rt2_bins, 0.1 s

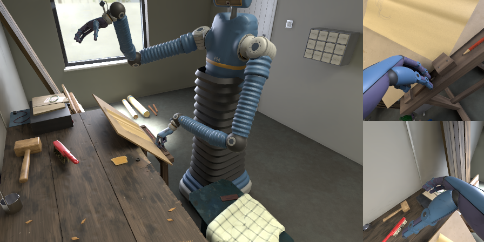R 793 -298 1341, 65 41 -64, 47 -88 -8, 116, tips 15 -27 139, 23 111 142, 6 111 142, -11 112 137. L 432 -152 590, 12 -5 -99, -99 9 -12, 9, tips 15 -32 144, 24 -57 143, 6 -56 142, -9 -36 57. Camera 1142 1066 1569, -51 -71 -48, -81 58 1

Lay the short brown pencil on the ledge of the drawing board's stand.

0 128 128 128 128 128 128 0 128 128 128 128 128 128 128 128 128 128 128 128 128 128 128 128 128 128 231 128 128 128 129 127 128 128 127 128 128 128 128
